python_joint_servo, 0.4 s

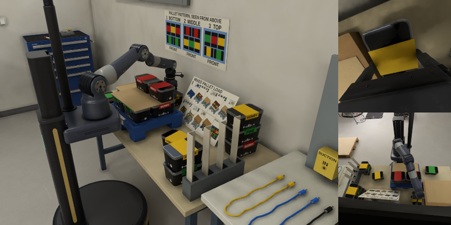R joints -24 80 30 2 69 -159, 663 274 82, 0 3 -100, 4 -100 -3, 110. Torso joints 524. Base. Camera -231 -1360 841, 43 79 -44, 88 -48 -2
arm.servo_j([-0.417, 1.398, 0.528, 0.030, 1.201, -2.778])
arm.gripper.move(0.110)
torso.move(0.524)
base.move(0.000, 0.000, 0.000)

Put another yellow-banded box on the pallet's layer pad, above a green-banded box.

arm.servo_j([-0.429, 1.427, 0.494, -0.007, 1.221, -2.753])
arm.gripper.move(0.092)
